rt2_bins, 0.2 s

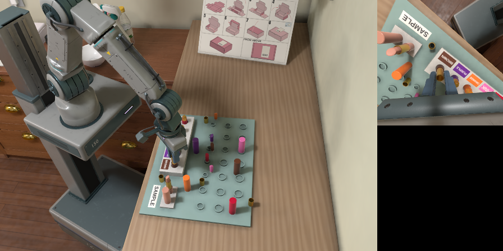R 497 -28 73, 0 0 -100, -90 43 0, 17. Camera 927 -548 912, -39 57 -72, 86 51 -6

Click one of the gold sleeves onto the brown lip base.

0 128 128 129 128 128 128 187
